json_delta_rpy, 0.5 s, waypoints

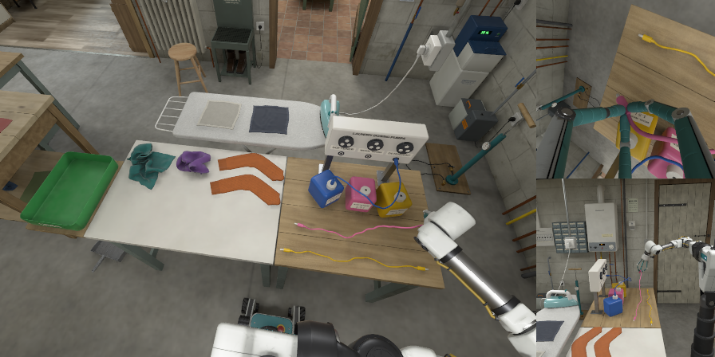R 468 -530 261, 32 -32 -89, 15 95 -29, 4, tips 0 -7 198, 10 4 200, -8 3 199. Base. Camera 43 -1 1146, 53 9 -85, 15 -99 -1

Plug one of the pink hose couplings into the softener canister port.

{"arm": {"position": {"x": 165.3, "y": 151.6, "z": 5.1}, "rotation": {"roll": 38.7, "pitch": 2.6, "yaw": 0.3}, "grip": 0.00, "thumb": {"thumb_x": 0.0, "thumb_y": 0.9, "thumb_z": -0.4}, "index": {"index_x": -8.0, "index_y": -2.5, "index_z": -3.1}, "middle": {"middle_x": 6.7, "middle_y": -2.6, "middle_z": -2.5}}, "base": {"forward": -0.1, "left": 0.0, "turn_left": 0.0}}
